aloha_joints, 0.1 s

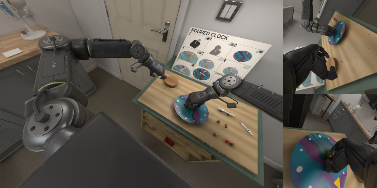R joints 88 26 -103 82 128 -68 -83, 475 -27 42, 0 0 -100, -60 80 0, 12, tips 14 21 91, 14 55 93, 5 36 62, -8 34 55, -18 33 50. L joints 97 69 -101 115 104 -42 -47, 493 204 121, 33 0 -95, -17 98 -6, 18, tips 14 -18 90, 14 -61 91, 5 -37 62, -8 -34 55, -18 -33 50. Torso joints 683. Base. Camera 114 45 504, 48 35 -80, 59 -81 0
[1.695, 1.212, -1.766, 2.012, 1.811, -0.740, -0.823, 0.22, 0.014, -0.018, 0.090, 0.014, -0.061, 0.091, 0.005, -0.037, 0.062, -0.008, -0.034, 0.055, -0.018, -0.033, 0.050, 1.541, 0.447, -1.790, 1.428, 2.236, -1.181, -1.448, 0.15, 0.014, 0.021, 0.091, 0.014, 0.055, 0.093, 0.005, 0.036, 0.062, -0.008, 0.034, 0.055, -0.018, 0.033, 0.050, 0.683, 0.000, 0.000, 0.000]

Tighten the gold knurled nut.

[1.696, 1.212, -1.764, 2.012, 1.812, -0.743, -0.822, 0.22, 0.014, -0.018, 0.090, 0.014, -0.061, 0.091, 0.006, -0.037, 0.062, -0.008, -0.033, 0.055, -0.017, -0.033, 0.050, 1.600, 0.544, -1.871, 1.600, 2.176, -0.894, -1.090, 0.12, 0.014, 0.023, 0.089, 0.015, 0.052, 0.090, 0.005, 0.036, 0.060, -0.008, 0.034, 0.053, -0.018, 0.033, 0.050, 0.682, 0.000, 0.000, 0.000]
